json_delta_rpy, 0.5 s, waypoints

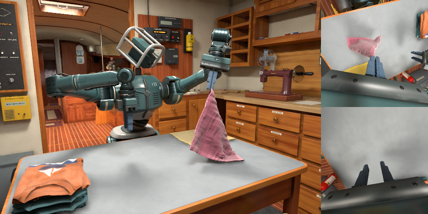R 422 -187 941, 1 0 -100, 100 2 1, 34. L 568 115 1099, 7 -28 -96, -48 -85 21, 2. Base. Camera 1293 -437 1165, -90 41 -16, 42 91 -2

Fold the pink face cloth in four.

{"right": {"position": {"x": 0.0, "y": -0.2, "z": -0.1}, "rotation": {"roll": 0.1, "pitch": -0.1, "yaw": -0.1}}, "left": {"position": {"x": -15.5, "y": -24.8, "z": 40.9}, "rotation": {"roll": -6.7, "pitch": 3.3, "yaw": 4.8}, "grip": 0.04}, "base": {"forward": -0.1, "left": -0.2, "turn_left": 0.0}}
